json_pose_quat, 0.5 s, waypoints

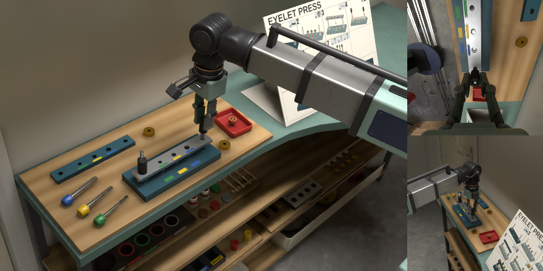R 673 173 122, -1 0 -100, 100 -1 -1, 20. Camera 59 795 842, 53 -54 -66, -67 -74 7
{"arm": {"position": [0.673, 0.173, 0.122], "rotation": [0.003, -0.710, -0.705, 0.001], "gripper": 0.020}}

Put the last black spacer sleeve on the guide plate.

{"arm": {"position": [0.673, 0.173, 0.095], "rotation": [0.003, -0.710, -0.704, 0.001], "gripper": 0.010}}
